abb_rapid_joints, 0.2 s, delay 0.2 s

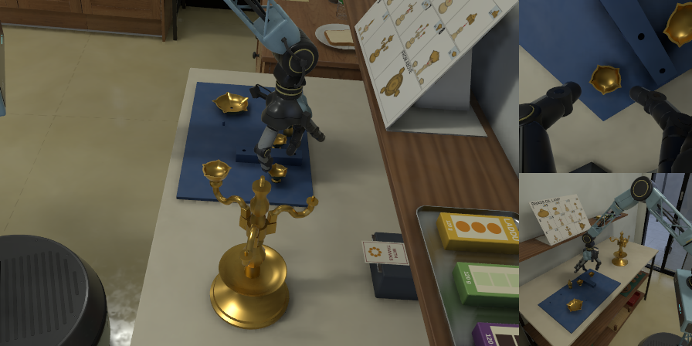R joints 32 51 20 91 -24 42 -29, 754 -233 91, -1 0 -100, 88 47 -1, 63, tips 0 -44 176, 30 125 157, 0 42 178, -30 123 159. Torso joints 563. Camera 301 -1159 906, 31 70 -65, 94 -34 8
MoveAbsJ [32.4,51.3,20.3,91.0,-23.9,42.4,-29.0], vmax, fine, tool0;
g_MoveTo 63.4;
Set_thumb [0.0,-44.2,176.2];
Set_index [30.3,124.6,156.9];
Set_middle [0.0,42.4,178.2];
Set_ring [-30.3,122.8,158.8];
Set_torso [563.4];

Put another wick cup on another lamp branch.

MoveAbsJ [31.5,54.1,19.0,90.7,-24.6,39.7,-28.4], vmax, fine, tool0;
g_MoveTo 63.9;
Set_thumb [0.0,-44.6,176.3];
Set_index [30.3,124.6,156.8];
Set_middle [0.0,42.7,178.3];
Set_ring [-30.3,125.0,156.7];
